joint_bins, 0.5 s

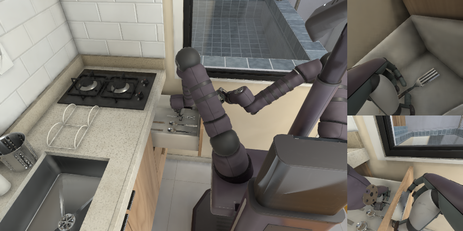R joints -5 50 44 133 -138 51 167, 412 265 186, -2 64 -77, 100 1 -1, 35, tips 16 6 140, 15 75 135, 7 38 65, -9 36 57, -23 36 52. L joints 19 29 -11 127 -23 -18 -10, 494 418 -2, 0 0 -100, -100 0 0, 8, tips 16 -24 122, 16 -59 123, 7 -35 72, -9 -34 63, -22 -33 56. Torso joints 380. Camera -511 302 983, 71 12 -69, 14 -99 -2

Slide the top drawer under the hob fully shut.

128 128 128 128 128 128 128 46 128 128 128 128 128 128 128 128 128 128 128 128 128 128 128 118 80 135 135 125 172 137 17 128 128 128 128 128 127 127 128 133 128 128 132 128 129 132 128
